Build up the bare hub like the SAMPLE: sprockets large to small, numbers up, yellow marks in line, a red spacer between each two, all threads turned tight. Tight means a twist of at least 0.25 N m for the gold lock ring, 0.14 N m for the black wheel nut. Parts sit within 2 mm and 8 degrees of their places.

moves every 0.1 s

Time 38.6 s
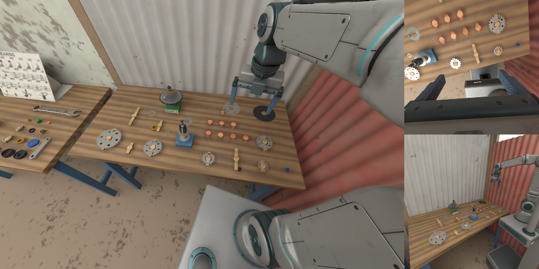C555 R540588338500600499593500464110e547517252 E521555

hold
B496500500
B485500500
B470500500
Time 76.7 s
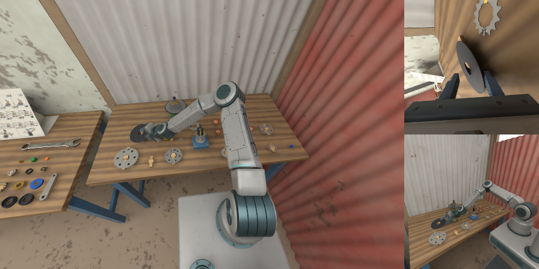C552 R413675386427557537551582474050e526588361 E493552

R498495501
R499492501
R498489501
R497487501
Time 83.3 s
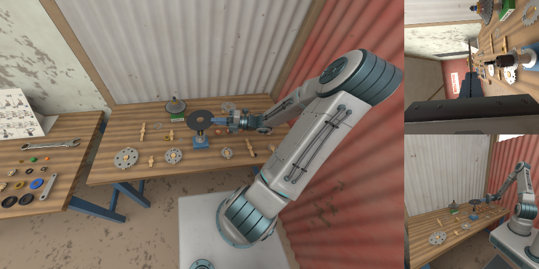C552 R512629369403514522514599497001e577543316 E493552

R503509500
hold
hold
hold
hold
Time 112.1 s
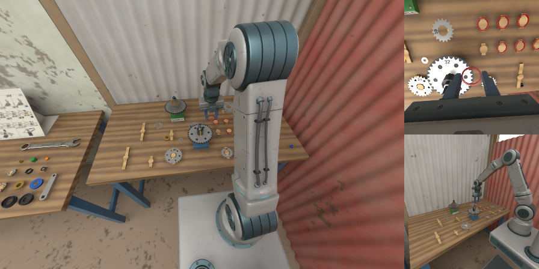C552 R511638382506600502599494512041e522528311 E493552

R460488472
R467503477499500498500
R480518486
R491525495
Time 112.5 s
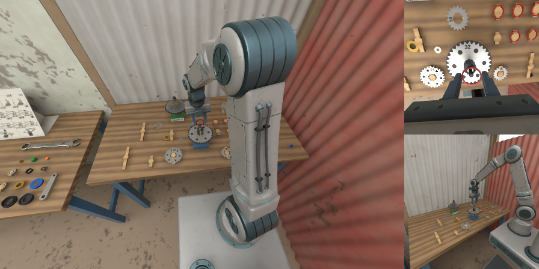C552 R498638373509600501599491512041e518527307 E493552

R498523499
R500515500
hold
R500501500
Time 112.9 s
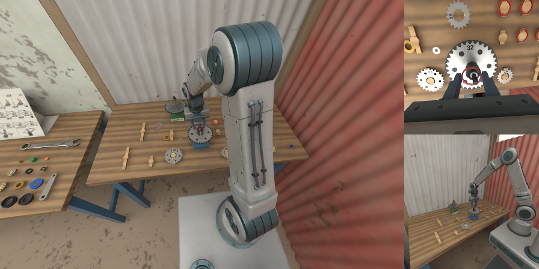C552 R497645373509600501599491512041e516529310 E493552

hold
hold
R500501500
R501503500501500500500
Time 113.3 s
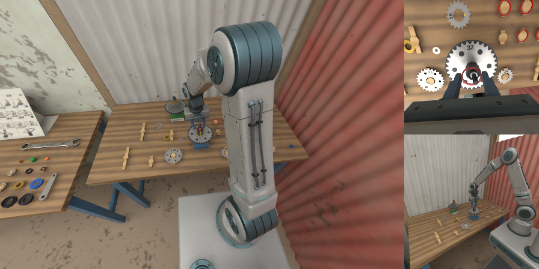C552 R497645372509600501599491512041e516529310 E493552

R502505500
R502506500
R503506499
R502505499
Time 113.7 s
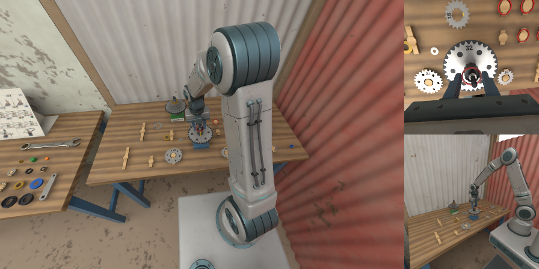C552 R498648372509600502599491512041e516529311 E493552

R501504500501500498500
R500503500501500497500
R501502500
R504501500
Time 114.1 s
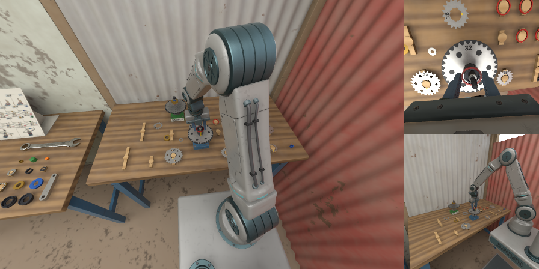C552 R499649372512599503599488512041e515530312 E493552

R504500500500500502500
R502501500499500504500
R502501500499500505500
R501502500499501506500
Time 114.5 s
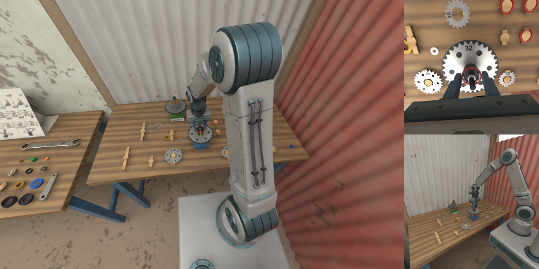C552 R499649372505600502599495512041e517530312 E493552

R501502500499501506500
R500502500499500504500
R500503500
R500505500
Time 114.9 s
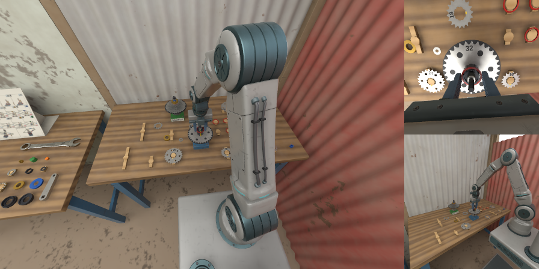C552 R499650372500600501599500512041e519530313 E493552

R500506500
R500507500
R501506500
R501506500
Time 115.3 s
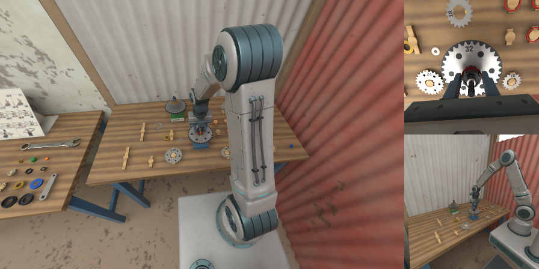C552 R499653372500600501599500512041e519531315 E493552

R500506500
R500506500
R500506500
R500506500
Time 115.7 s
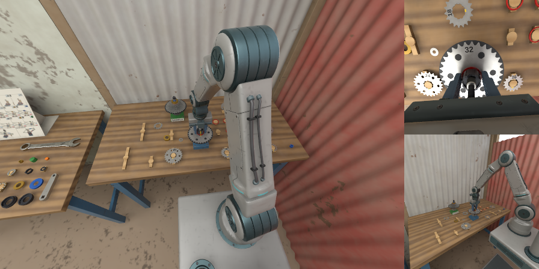C552 R499655372500600501599499512041e518532316 E493552

R500506500
R500506500
R500504500
hold
hold
R500500500
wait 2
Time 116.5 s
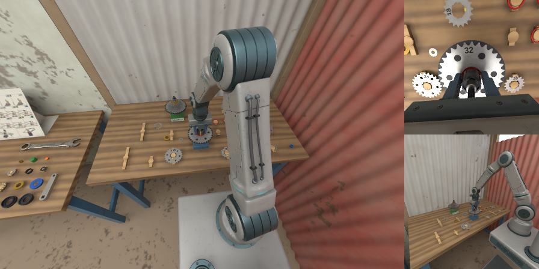C552 R499657372500600501599500512041e518532317 E493552

hold
R500500500500500500513
hold
hold
hold
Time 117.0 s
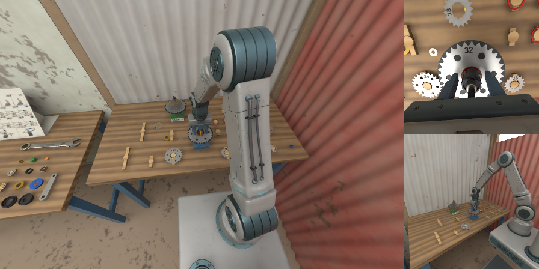C552 R499657372500600501599500512054e518532317 E493552

R500497500
R500486500
R501472501
R503458502500502501500
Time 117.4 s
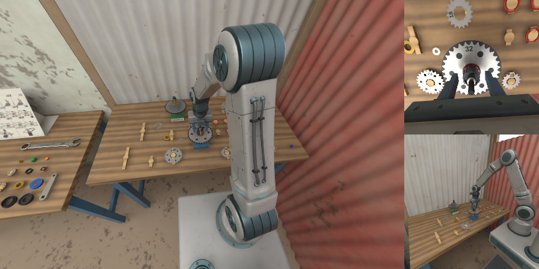C552 R499649373500600501599500512054e519530314 E493552

R507454507500504500507
R517463522500508500500
R527477536500512500500
R534489544499514500500
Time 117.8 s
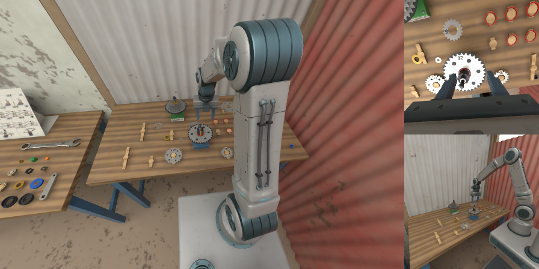C552 R507636383500600501600500499061e522528310 E493552

R535494545499514500500
R535498545500514500500
R535502545500513500500
R535505544500513500500
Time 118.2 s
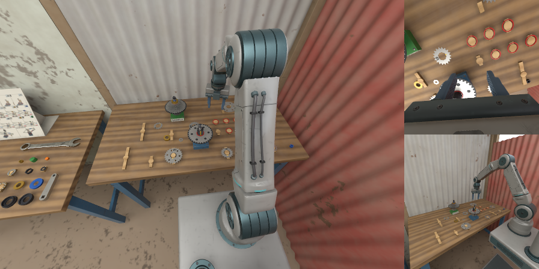C552 R521635401500600500598500479061e525534322 E493552

R535507544500514500500
R535509544501514500500
R534512544501513500500
R534515543500513500500
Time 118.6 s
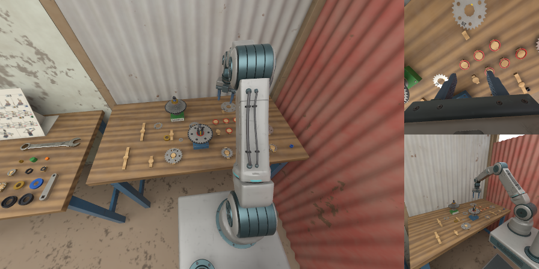C552 R536639420500600500592500461061e529546337 E493552

R532518542500512501500
R532522541
R531525540501502500500
R529531537
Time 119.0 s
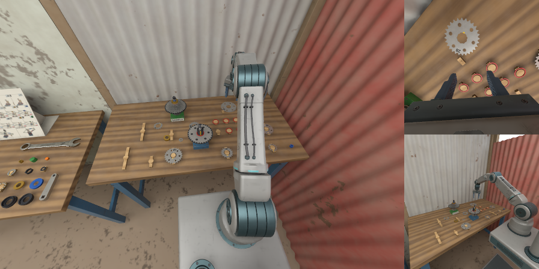C552 R548648436499600500588501453061e536565351 E493552

R526536534
R521540527
R516542521
R510539514
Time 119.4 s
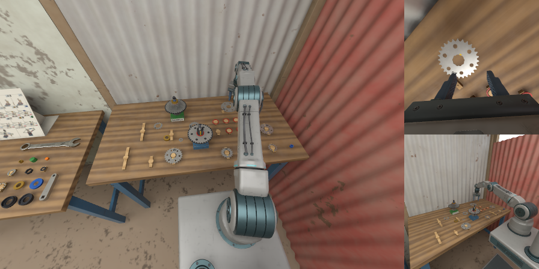C552 R557665447499600500588500453061e543589361 E493552

R506534508
R502526504
R500518501
R500509500
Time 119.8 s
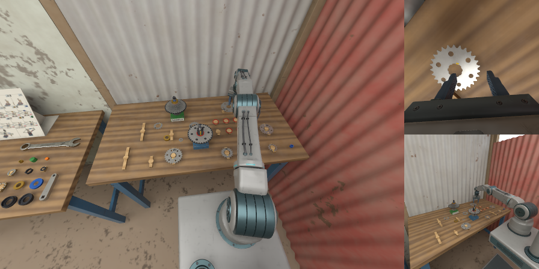C552 R558675448499600500588501453061e544600363 E493552

R500503500
hold
hold
R499500500500502500500
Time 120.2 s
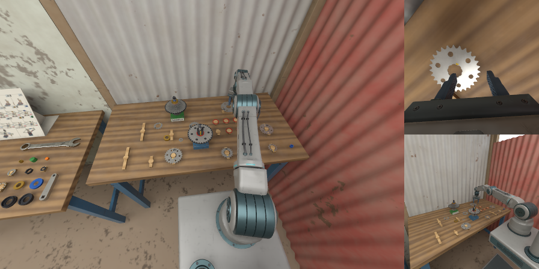C552 R558676448499600500588501453061e544600363 E493552

R498501499500509500500
R496502498499514500500
R496503498499516499500
R496504498500515499500
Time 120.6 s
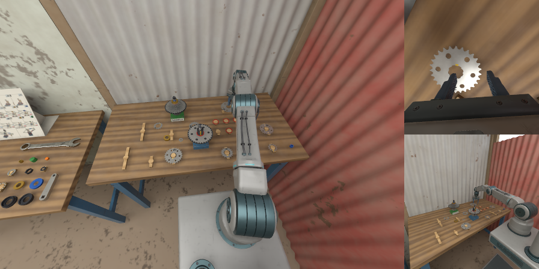C552 R556677448500600500578499437061e543600363 E493552

R496504498500515500500
R496503497500515500500
R497504498499513500500
R498505499499509500500
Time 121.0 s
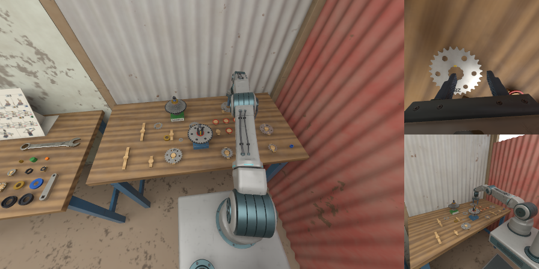C552 R555678447500600499564499423061e541599363 E493552

R499506499500506500500
R500506500500504500500
R500505500500504500500
R500506500
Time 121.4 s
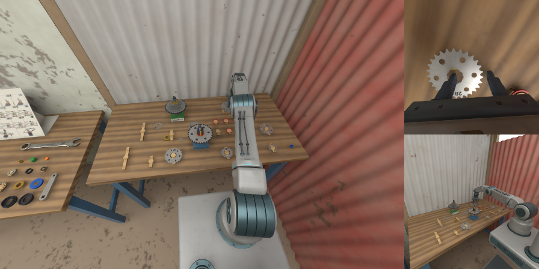C552 R555681447500600499559499419061e541601363 E493552

R500504500
R500503499
R500502500
R500500500
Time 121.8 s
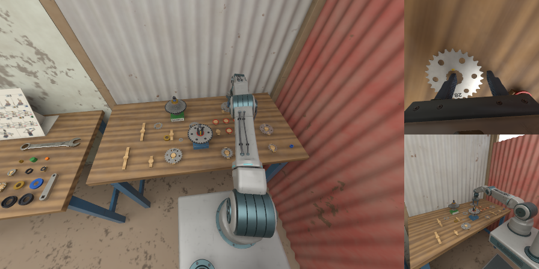C552 R555682447500600499559499419061e541601363 E493552

hold
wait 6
R501501499500500500471
hold
hold
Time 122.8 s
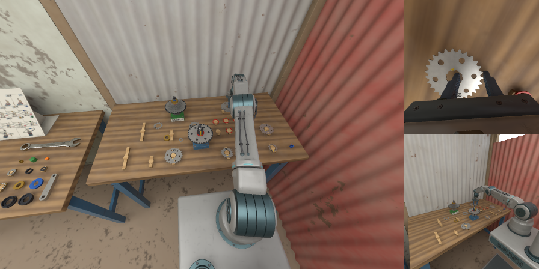C552 R555682447500600499559499419044e541601363 E493552

R500501500
R500499500500499500500
R500490500500496500500
R499478499500492500500
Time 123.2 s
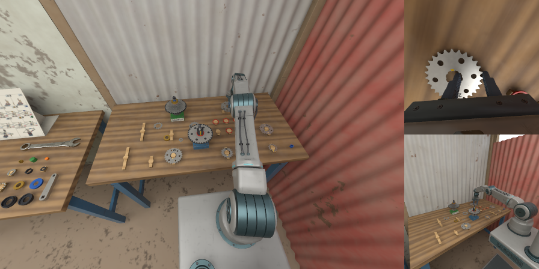C552 R555679446500600499562499421044e541600363 E493552

R496470498500488500500
R493468496500484499500
R489471494500481499500
R486473491500480499500
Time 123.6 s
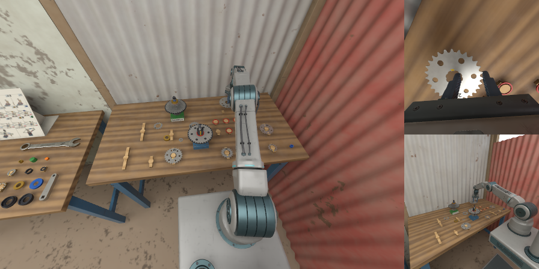C552 R552667444501600499579498438044e539589361 E493552

R483475489499481500500
R481477489499481500500
R480480488500481500500
R479481486500481499500
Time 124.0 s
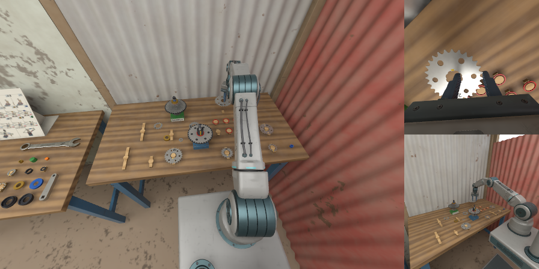C552 R544659439502600499592498462044e535576357 E493552

R477482485500481499500
R477484486500481499500
R477486485500481500500
R476487485500481500500
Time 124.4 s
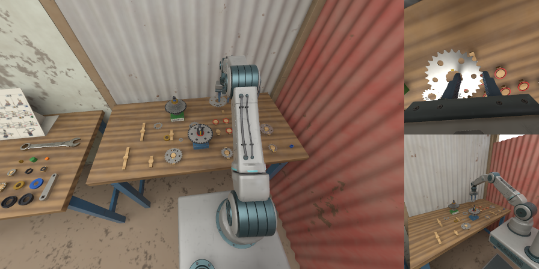C552 R534652433503600500599497489044e531565351 E493552

R475488484499481500500
R475489485499481499500
R475489484500481499500
R475490484500481500500
